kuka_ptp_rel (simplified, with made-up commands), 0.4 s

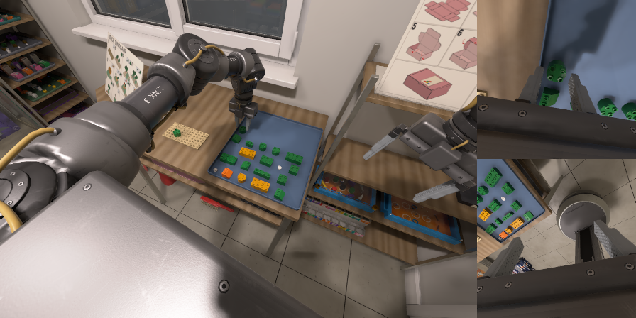R joints 135 22 -130 115 -41 32 -157, 468 -131 286, -5 21 -98, -32 -93 -18, 110. L joints 91 18 -129 43 -62 28 -53, 671 345 42, 0 0 -100, 9 -100 0, 40. Torso joints 712. Camera 114 38 621, 53 31 -79, 51 -86 0

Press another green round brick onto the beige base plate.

R: PTP_REL {A1 0.36, A2 0.04, A3 0.12, A4 -0.05, A5 -0.10, A6 0.41, A7 0.06}
L: PTP_REL {A1 -1.25, A2 -0.11, A3 1.69, A4 -1.30, A5 -0.81, A6 -1.16, A7 -1.30}
SET_torso({t1 -3.0})
